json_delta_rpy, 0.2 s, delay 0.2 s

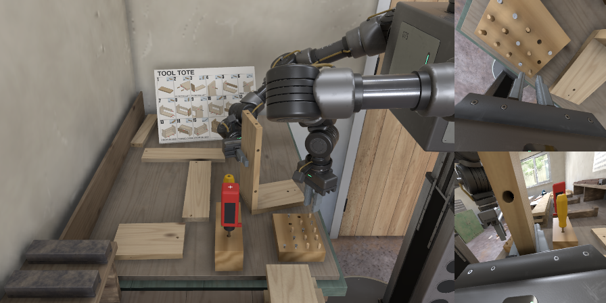R 512 -19 176, -32 95 1, 95 32 0, 18. L 337 79 101, 0 0 -100, 53 -85 0, 23. Base. Camera 545 883 741, 3 -86 -51, -100 -5 1

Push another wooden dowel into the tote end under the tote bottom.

{"right": {"grip": 0.00}, "left": {"position": {"x": 0.0, "y": 0.0, "z": -4.1}}}
